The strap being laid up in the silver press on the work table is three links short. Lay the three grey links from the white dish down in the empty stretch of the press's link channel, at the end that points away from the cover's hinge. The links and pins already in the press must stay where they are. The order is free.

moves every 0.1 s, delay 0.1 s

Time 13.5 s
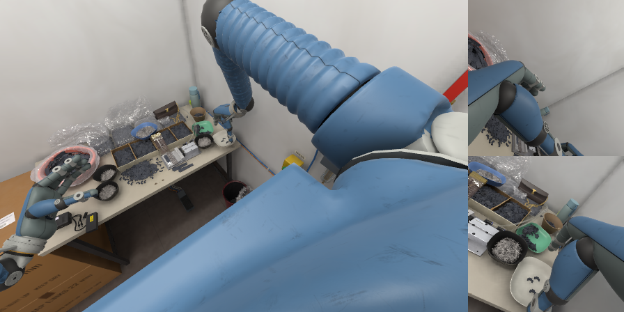C550 R484681451496600506442493581091t527495698i527653701m510570620r482565606e497526365 L365633336576487564565503424154t526517696i537333699m507332700r478331694e341547239

Rt500511500
Rt500513500i500494499
Rt500513500i500490499
Rt500510500i500490500
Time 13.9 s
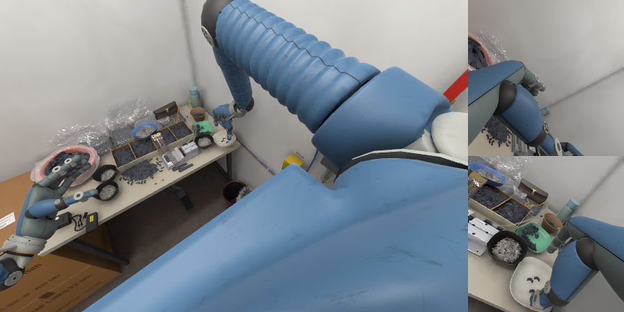C550 R484681451496600506442493581069t527512698i527645700m510570620r482565606e497526365 L365633336576487564565503424154t526517696i537333699m507332700r478331694e341547239

Rt500509500i500489500
Rt500509499i500488500
Rt500508496i500489500
Rt501508491i501488494
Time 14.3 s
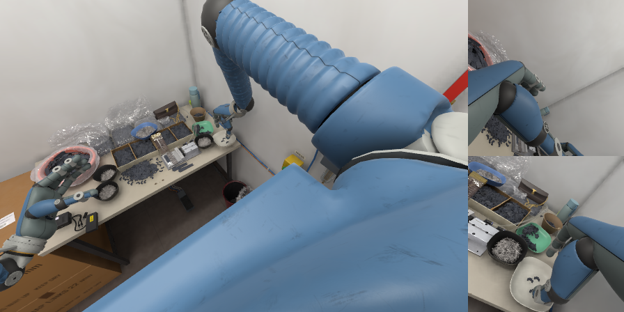C550 R484681451496600506442493581052t527523698i527632700m510570620r482565606e497526365 L365633336576487564565503424154t526517696i537333699m507332700r478331694e341547239

Rt502508487i502488487
Rt501505490i503488480
Rt500499499i503490485
Rt500502497i502490493
